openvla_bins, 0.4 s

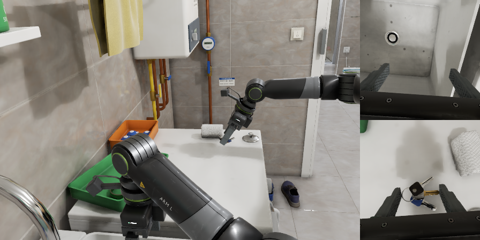R 168 60 1151, -41 77 49, 31 -39 87, 69. L -65 255 637, 7 92 38, 18 -39 90, 110. Camera 573, -6 -92 -38

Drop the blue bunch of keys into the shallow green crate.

127 120 124 128 128 128 138 128 128 128 128 128 128 255
